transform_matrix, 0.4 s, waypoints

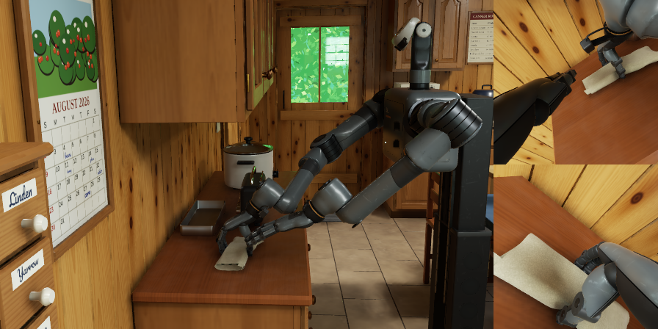R 650 127 920, 2 0 -100, 99 -16 2, 65, tips 17 -1 123, 27 82 125, 6 79 125, -15 77 121. L 505 308 991, 12 -16 -98, -98 13 -14, 28, tips 58 -103 74, 33 -143 96, 6 -153 101, -22 -144 97. Base. Camera 607 1682 1519, 0 -98 -20, -100 0 -2
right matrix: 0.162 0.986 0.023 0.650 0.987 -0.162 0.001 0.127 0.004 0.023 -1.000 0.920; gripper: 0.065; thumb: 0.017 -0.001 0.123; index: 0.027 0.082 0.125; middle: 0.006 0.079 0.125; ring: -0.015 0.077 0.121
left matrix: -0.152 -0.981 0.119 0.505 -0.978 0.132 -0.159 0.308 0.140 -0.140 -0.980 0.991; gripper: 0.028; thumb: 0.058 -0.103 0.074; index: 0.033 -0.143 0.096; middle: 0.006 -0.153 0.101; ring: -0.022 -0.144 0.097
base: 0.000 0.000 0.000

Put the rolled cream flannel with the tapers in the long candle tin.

right matrix: 0.163 0.986 0.015 0.649 0.987 -0.164 0.003 0.127 0.005 0.014 -1.000 0.923; gripper: 0.050; thumb: 0.017 0.001 0.124; middle: 0.006 0.075 0.124
left matrix: -0.152 -0.981 0.118 0.505 -0.978 0.132 -0.159 0.308 0.141 -0.140 -0.980 0.991; gripper: 0.029
